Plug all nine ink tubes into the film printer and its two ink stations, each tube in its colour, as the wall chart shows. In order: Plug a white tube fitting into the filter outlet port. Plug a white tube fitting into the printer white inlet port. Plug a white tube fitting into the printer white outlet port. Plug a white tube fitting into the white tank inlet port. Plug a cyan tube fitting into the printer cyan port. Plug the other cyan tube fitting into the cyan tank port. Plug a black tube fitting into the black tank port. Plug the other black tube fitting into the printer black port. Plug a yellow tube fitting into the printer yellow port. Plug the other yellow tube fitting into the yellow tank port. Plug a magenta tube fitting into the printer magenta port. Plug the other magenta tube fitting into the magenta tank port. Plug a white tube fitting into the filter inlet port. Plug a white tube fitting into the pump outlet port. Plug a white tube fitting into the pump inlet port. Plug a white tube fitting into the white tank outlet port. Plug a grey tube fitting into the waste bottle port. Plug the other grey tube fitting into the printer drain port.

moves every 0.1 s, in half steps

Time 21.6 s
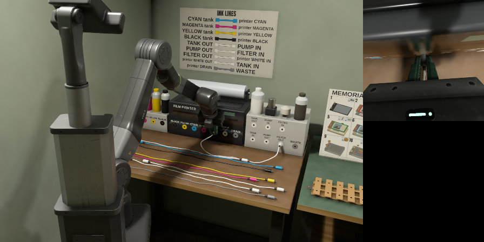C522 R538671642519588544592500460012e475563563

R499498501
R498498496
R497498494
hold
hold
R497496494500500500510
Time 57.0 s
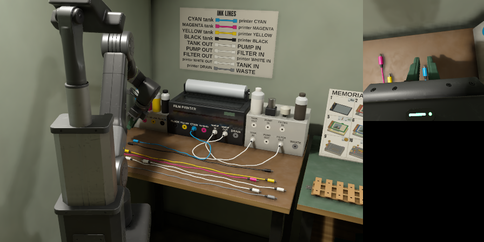C522 R439666646455587521542500591015e445556564

R499500499500498500500
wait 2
R499498499
hold
R506504497
R517516491
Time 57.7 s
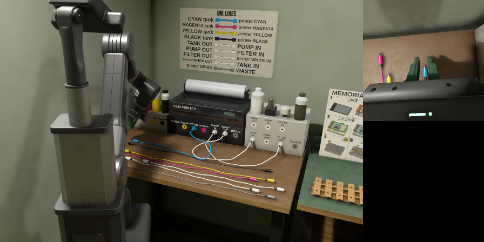C522 R439668646454587520540500592015e446557565

R528530484
R536540481
R532542483500498500500
R519538491
R506534497
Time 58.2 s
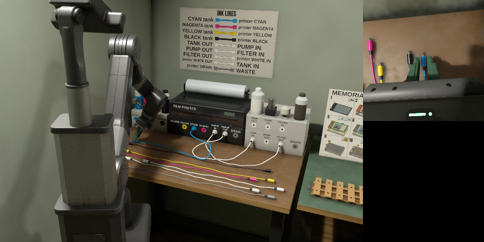C522 R446678643454587520539500592015e450560569

R500530497
R500520497
R500510497
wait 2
R499498499500500500485
hold
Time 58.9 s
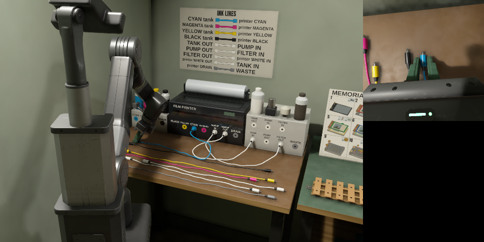C522 R446682643454587520539500592015e451562572

hold
hold
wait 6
R501498499
hold
hold
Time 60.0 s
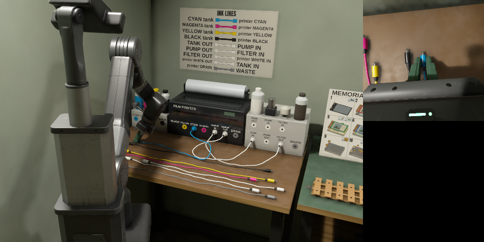C522 R447682643454587520539500592011e451562572

hold
R500484497
R499466499500502500500
R497448503499512501500
R493442510494524503500
R492450515492530503500
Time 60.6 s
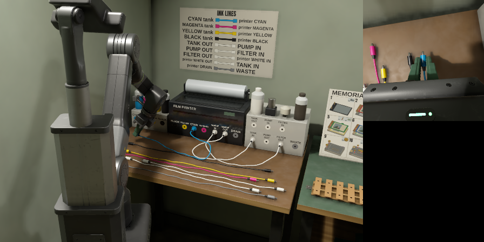C522 R446672644455586522548502588011e449558566

R490462518493534505500
R488474519492536506500
R488480519493536507500
R488490522493534507500
R487496523493534507500
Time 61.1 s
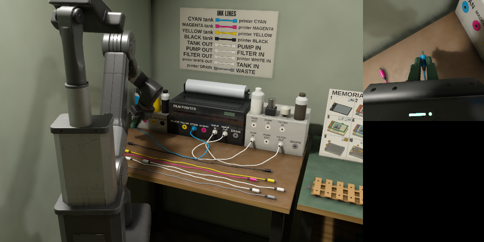C522 R443666649458586530573512568011e446555563

R487498526495536509500
R487498523495536509500
R487498523495534509500
R486500525496534510500
R489500525496536510500
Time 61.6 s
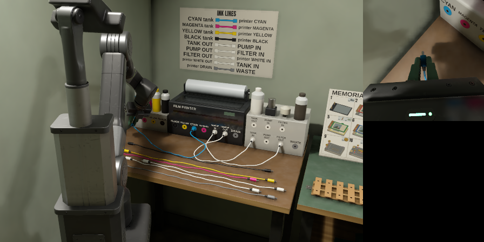C522 R440666656462584538589522540011e444556564

R487498523496536510500
R487496523498534511500
R489498525499534510500
R489498525499534510500
R486498525501536511500
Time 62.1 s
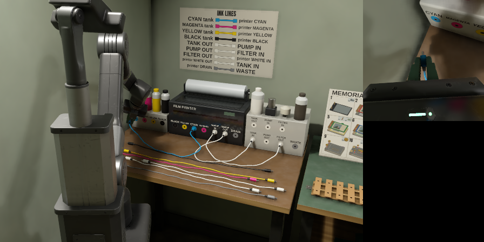C522 R437666664468582547594532508011e441557566

R489498525501536511500
R491500525502534510500
R493504526502536507500
R499510528502536507500
R506518529502534504500
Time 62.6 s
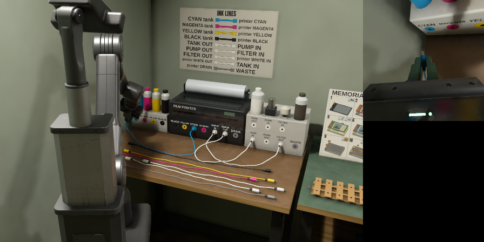C522 R434667671479580557589540477011e436559568

R511520529501530501500
R511514529501520501500
R511506526501510499500
R509502514500504500500
R503498506
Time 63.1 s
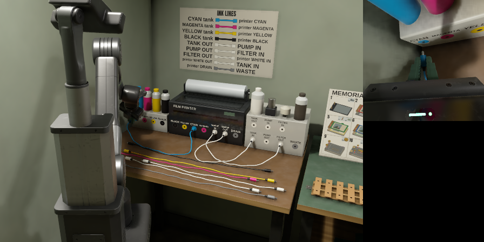C522 R437671678487579560584541464011e434563574

hold
hold
R506500505
R512500514
R512500516
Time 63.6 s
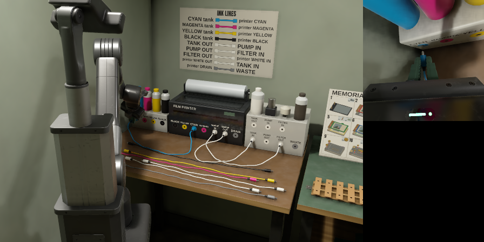C522 R438671680487579560584541464011e435564575

R509498517
R508498515
R508498515
R508498515
R508498518
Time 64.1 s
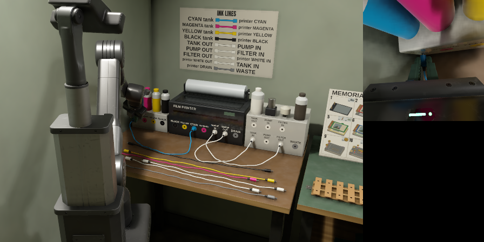C522 R440671683487580559584541464011e436566577

R507498517
R506498514
R501498501
R500498494
R498498493
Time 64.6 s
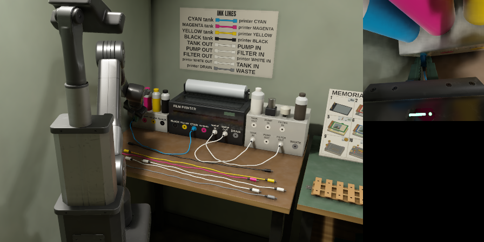C522 R441671684487579559584541464011e436566578

hold
hold
hold
R500498494499500499510
hold
hold
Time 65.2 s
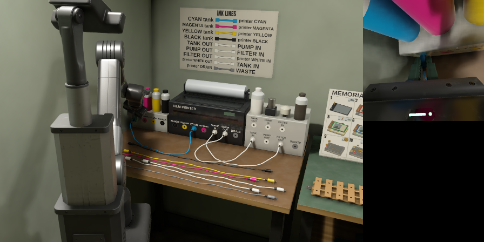C522 R441671684488579560584540464011e436566577

R500498494499500501500
hold
hold
hold
hold
R495484490
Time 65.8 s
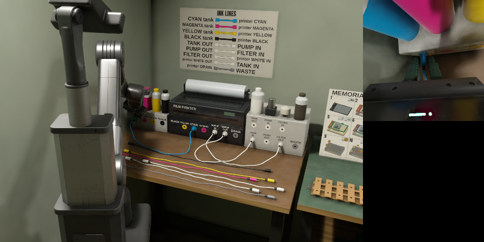C522 R440671684487580559584541463021e436566577

R490470478501498499494
R487454458500490497500
R486448447498482496500
R492462449497474492500
R498484458498468490500
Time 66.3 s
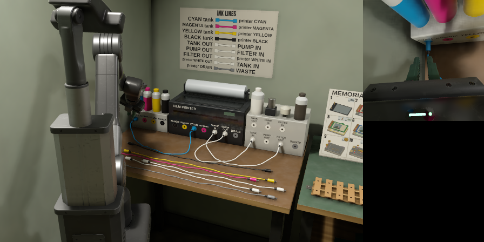C522 R438661674483580557589537474015e436558567

R501498463498464490500
R502500464498464490500
R502498464499464489500
R502498464499464489500
R502498464499464489500
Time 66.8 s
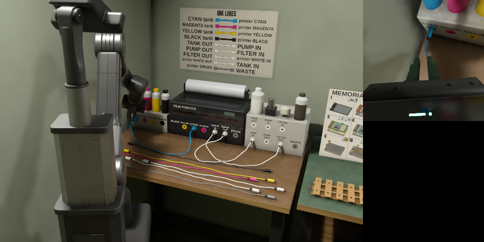C522 R438661665475583550596528502015e439555563

R502500464499466489500
R502500464502466489500
R504498466502464489500
R504498466504464490500
R502500464504464490500
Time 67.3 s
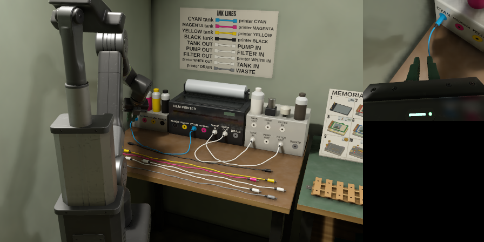C522 R439661656468585541591517537015e442553559

R502498464504464490500
R504498466505466491500
R504498466505466491500
R502500464505464491500
R502502464507464493500
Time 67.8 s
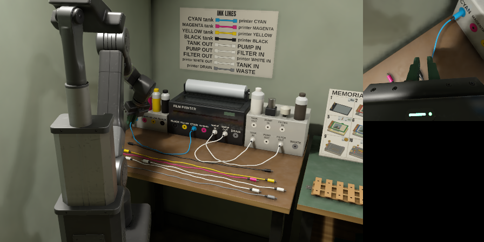C522 R440661646463586534575507565015e443551556

R504504466508464494500
R503512467507464495500
R503524467504464496500
R503536470503464497500
R502544474500468500500
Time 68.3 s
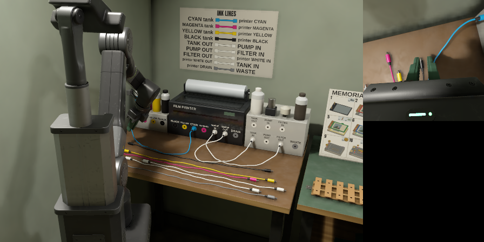C522 R441666638456587525549500587015e446552557

R500544482500478500500
R501536490500490500500
R500520494500496500500
R500506497
hold
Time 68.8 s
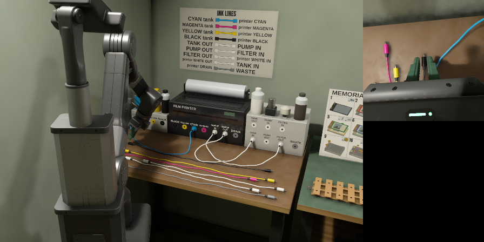C522 R441674636454586520539500592015e447555563

hold
R501506499500504500500
R501514499500508500500
R500524497500510500500
R500528497500510500500
R501526499
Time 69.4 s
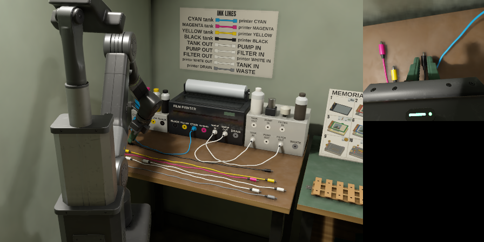C522 R441678636455587522545500590015e447557565

R501520499
hold
R500502497
hold
R499498499500500500485
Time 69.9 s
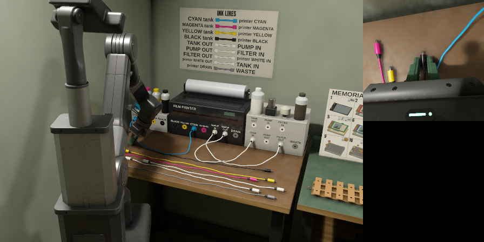C522 R442682636455586523546500589015e448558567

hold
hold
hold
hold
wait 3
R500484497
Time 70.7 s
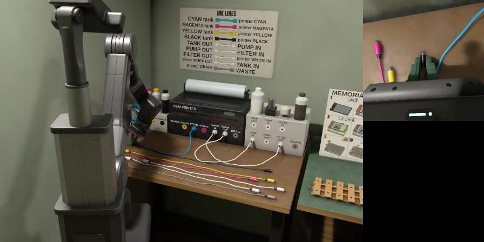C522 R441682636455586523546500589011e448558567

R501466499501502499500
R506448503501512499500
R510442507500524500500
R516448512500532500500
R519462515500536500500
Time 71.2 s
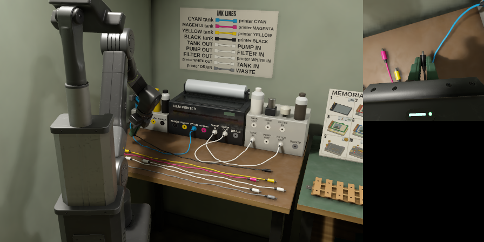C522 R444670637460587530559500581011e446552557

R521474516500536500500
R522482517500536500500
R525490520500538500500
R527496521501538499500
R528498520501538499500
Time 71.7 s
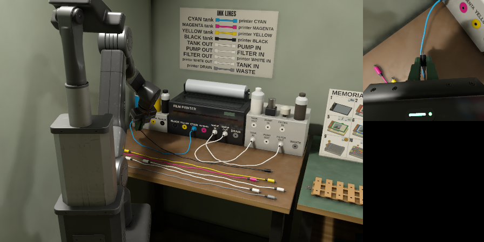C522 R450666642471587540581501558011e445550554

R526498518500536500500
R526498518500536500500
R528500520501538499500
R528500517501538499500
R528500517500538500500
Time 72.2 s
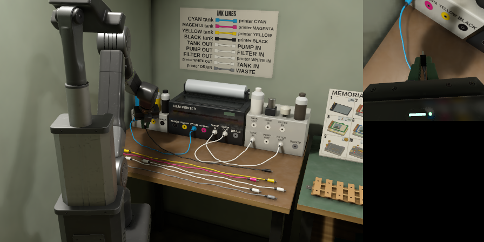C522 R458666648488587548597500524011e444551555

R528498517500538500500
R529498518501536499500
R529498518501536499500
R526500518500538500500
R525504520500538500500
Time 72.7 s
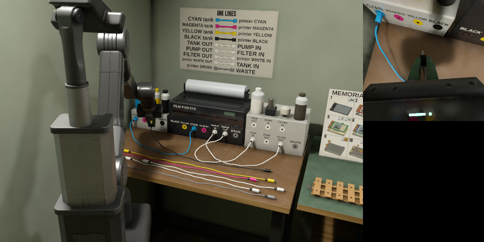C522 R466666654505587549599500489011e443553559

R524508521501538499500
R520516526503536500500
R516522530503532500500
R516518530500520500500
R514508526500510500500
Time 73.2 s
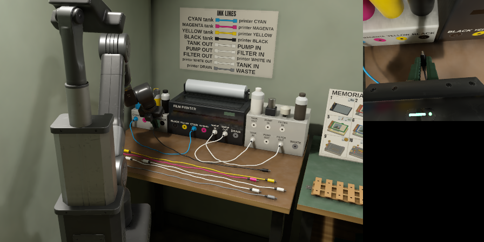C522 R471671661519587546592500462011e442559568

R508498515
R502498504
hold
hold
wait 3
R506498505
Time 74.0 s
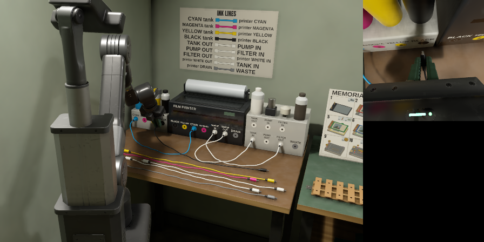C522 R472671664520587546592500460011e442560570

R512498514503500500500
R514500518
R509498517
R507498517
R506498514
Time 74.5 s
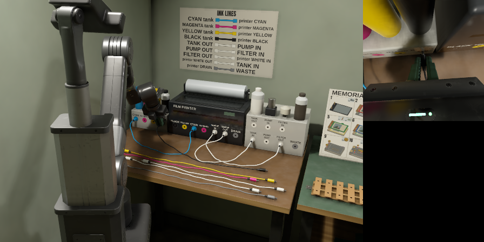C522 R474671668520586546592500460011e444562572

R508498518501500499500
R509498519
hold
hold
R501498501
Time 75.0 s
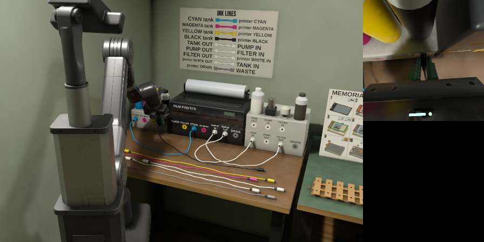C522 R475671669520587545592500460011e444563574

R498498496
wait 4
R500496494
hold
hold
R500496494500500500510
hold
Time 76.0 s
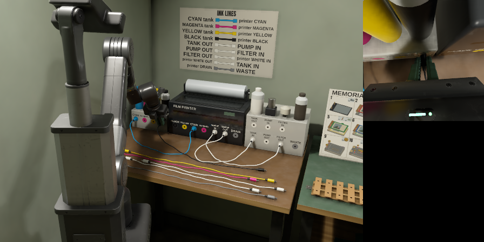C522 R475671669520586547592500460011e444562573

hold
hold
hold
R499500499
hold
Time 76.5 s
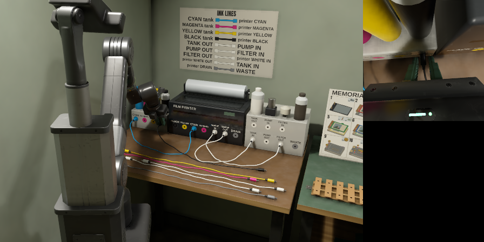C522 R475671669520586547592500460021e444562573

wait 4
R500498500
hold
hold
hold
R497486489
R495472476500502500494
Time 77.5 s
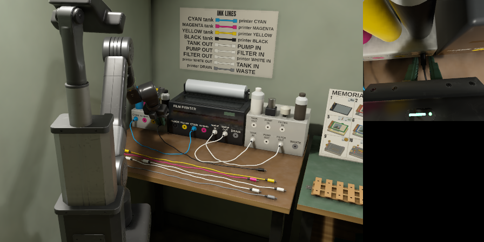C522 R475670668520586547592500460021e444562572

R506456454499508501500
R525450434497514500500
R553464424499522499500
R575484425500528500500
R587496428500532500500
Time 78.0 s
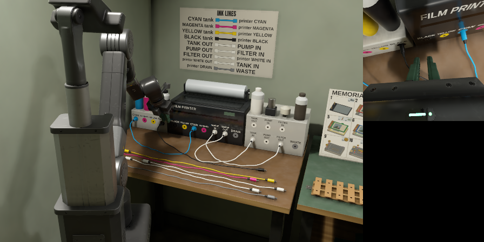C522 R485661652527586542584500446015e446553559

R588498429500532500500
R587498428500532500500
R588498426500532500500
R588498426500532500500
R587498428499532499500
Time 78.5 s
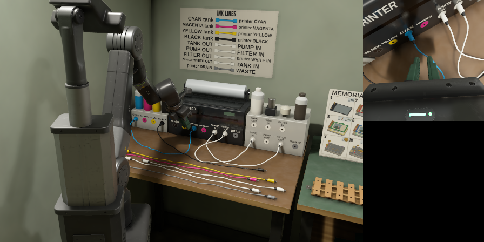C522 R509661633537587533565501424015e454551552

R587500428499532499500
R587498428499532499500
R585498426500534500500
R585498426501532499500
R585498426500532497500
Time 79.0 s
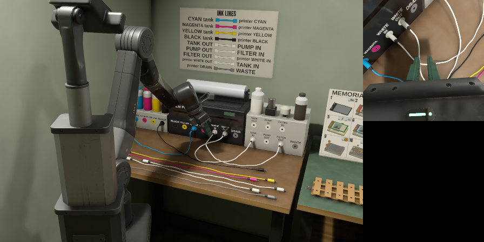C522 R533661614545587520539501408015e462550548

R585498426499532499500
R584498428499532499500
R584498428500532500500
R584500428500532500500
R584504428499534499500
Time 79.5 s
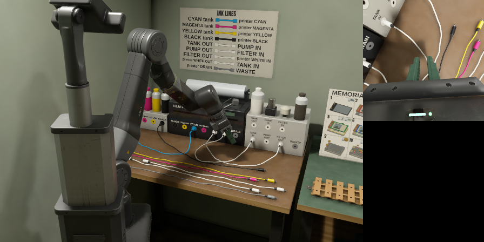C522 R556661594549587506511500401015e473552546

R583514429499534499500
R581522431500534497500
R576536434500534497500
R565546443499530499500
R541544464500520500500
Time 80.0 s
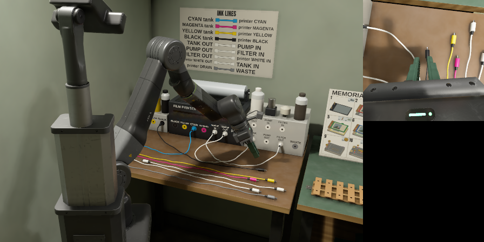C522 R578669577549587490480500402015e488560547

R518536484500510500500
R504518496
hold
hold
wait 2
R496498499
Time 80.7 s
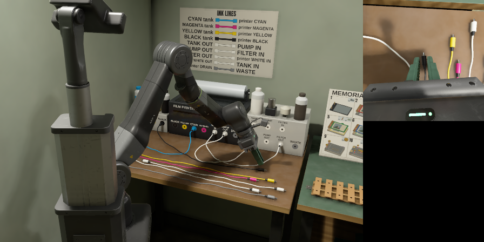C522 R580674574548587488475500403015e492563549

hold
hold
hold
R499508499
R499516499
R500524497
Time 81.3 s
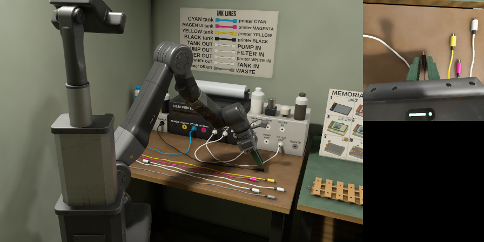C522 R580676574548587488475500403015e493563549

R500526497
R499524499
R497518500
hold
R499502499
